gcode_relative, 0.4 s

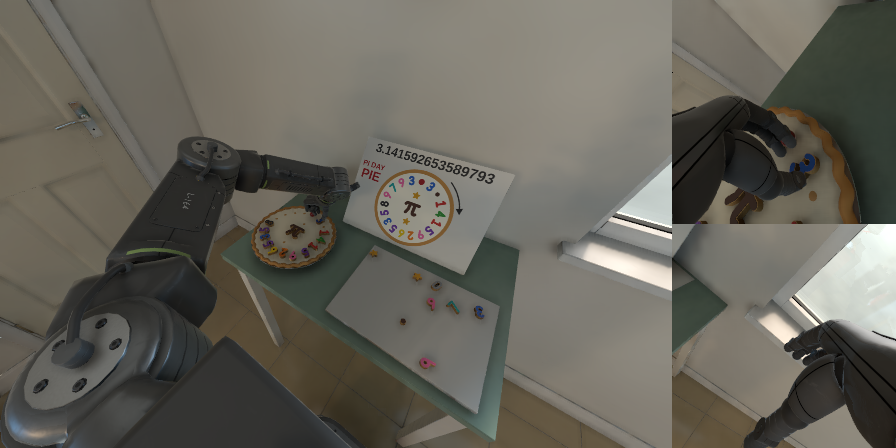R 522 -318 328, 0 0 -100, 100 0 0, 81, tips 13 -10 103, 18 89 104, 3 90 105, -11 90 102, -24 88 86. L 571 420 73, 0 0 -100, -25 -97 0, 23, tips 12 -21 105, 20 -57 105, 6 -57 105, -8 -33 54, -18 -34 47. Base. Camera 122 47 588, 59 41 -69, 57 -82 0

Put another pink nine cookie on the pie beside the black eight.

T2 G91 G1 X-31.8 Y-69.0 Z9.1 A0.0 B-0.1 C-9.4 S23.3
T2 M100 (index) 0.0 1.1 0.0
T2 M100 (little) -0.3 0.0 1.0
